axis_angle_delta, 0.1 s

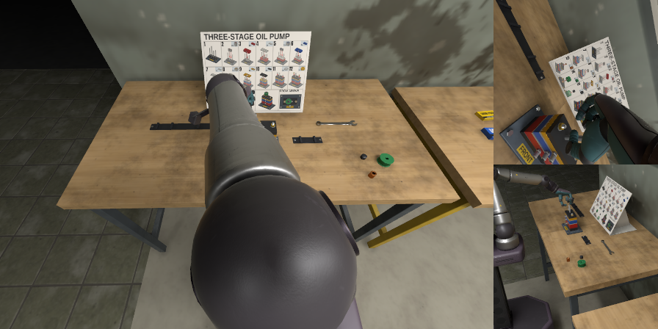R 505 166 154, 16 -41 -90, 96 27 5, 10, tips 17 29 106, 18 65 108, 6 43 74, -10 40 66, -21 39 59. Camera 13 156 593, 57 1 -82, 2 -100 0

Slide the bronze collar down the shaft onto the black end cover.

position: 0.0 0.0 2.6; rotation: -0.89 0.46 -0.01 0.1; gripper: 1.0; thumb: 0.0 0.0 0.0; index: 0.0 0.0 0.0; middle: 0.0 0.0 -0.1; ring: 0.0 0.0 0.0; little: 0.0 0.0 0.0
